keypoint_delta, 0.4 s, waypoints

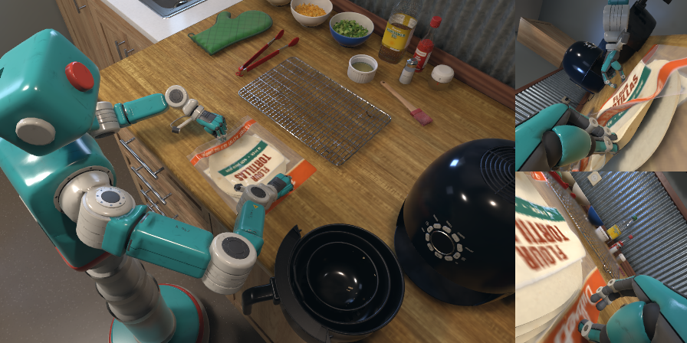R 70 840 557, 23 93 29, 59 -37 72, 18, tips 10 17 82, 15 45 83, 4 45 82, -7 26 43, -14 25 39. L -86 821 697, 41 88 -22, -78 47 42, 0, tips 9 -25 83, 14 -31 82, 6 -32 85, -6 -26 40, -13 -26 36. Camera 855, 1 81 59, 100 -1 0

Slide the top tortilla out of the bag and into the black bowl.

R500500500497503497503499504t501499500i500500500m500500500l500500500 L499500498t503483495i499506497m497509495r500499498l500499499
